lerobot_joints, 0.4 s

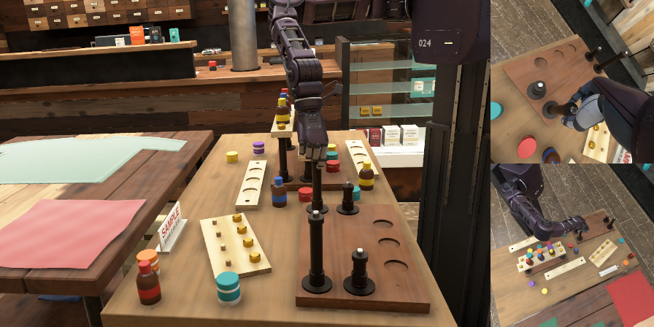R joints 94 29 -124 99 85 -40 10, 464 -55 152, -15 -27 -95, 45 84 -31, 11, tips 11 22 104, 15 55 105, 6 37 55, -8 34 51, -18 33 46. Torso joints 775. Base. Camera 1057 611 477, -48 -81 -34, -84 54 -7
{"j1.pos": 94.0, "j2.pos": 28.9, "j3.pos": -123.6, "j4.pos": 99.0, "j5.pos": 85.1, "j6.pos": -39.6, "j7.pos": 9.9, "grip.pos": 13, "thumb_x.pos": 11.0, "thumb_y.pos": 22.4, "thumb_z.pos": 104.2, "index_x.pos": 14.7, "index_y.pos": 54.8, "index_z.pos": 105.3, "middle_x.pos": 5.7, "middle_y.pos": 36.8, "middle_z.pos": 55.3, "ring_x.pos": -8.5, "ring_y.pos": 33.5, "ring_z.pos": 50.6, "little_x.pos": -17.9, "little_y.pos": 33.5, "little_z.pos": 45.6, "t1.pos": 775.0, "forward.pos": 0.0, "left.pos": 0.0, "turn_left.pos": 0.0}

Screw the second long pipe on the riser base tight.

{"j1.pos": 94.5, "j2.pos": 28.8, "j3.pos": -123.8, "j4.pos": 101.1, "j5.pos": 77.3, "j6.pos": -41.5, "j7.pos": 28.3, "grip.pos": 0, "thumb_x.pos": 16.6, "thumb_y.pos": 41.4, "thumb_z.pos": 98.3, "index_x.pos": 16.0, "index_y.pos": 38.2, "index_z.pos": 99.4, "middle_x.pos": 5.7, "middle_y.pos": 37.8, "middle_z.pos": 52.5, "ring_x.pos": -8.4, "ring_y.pos": 34.7, "ring_z.pos": 47.6, "little_x.pos": -18.0, "little_y.pos": 34.8, "little_z.pos": 42.7, "t1.pos": 773.9, "forward.pos": -0.1, "left.pos": 0.0, "turn_left.pos": 0.0}
